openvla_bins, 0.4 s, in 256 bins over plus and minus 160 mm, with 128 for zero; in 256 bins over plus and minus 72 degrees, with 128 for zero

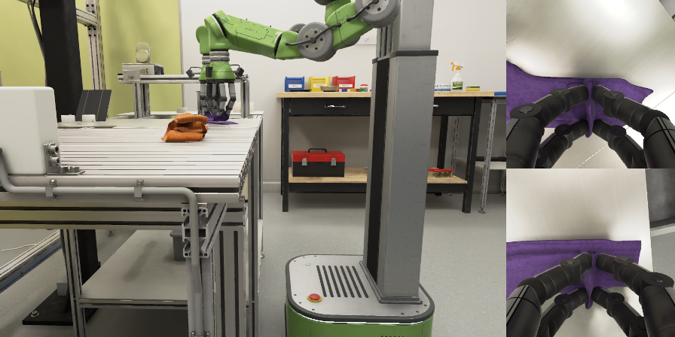R -144 -210 1363, 1 98 19, 24 -19 95, 0, tips 20 -4 148, 18 12 148, -18 7 149, -18 -9 148. L -100 -175 1199, 1 98 19, 65 14 -74, 0, tips 19 7 147, 18 -9 147, -18 -8 147, -18 9 147. Base. Camera 891, -1 -98 -19

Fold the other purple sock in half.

129 134 130 128 128 128 0 128 128 128 128 128 128 128 128 128 128 128 128 128 135 129 128 128 128 0 128 128 128 128 128 128 128 128 128 128 128 128 128 128 128
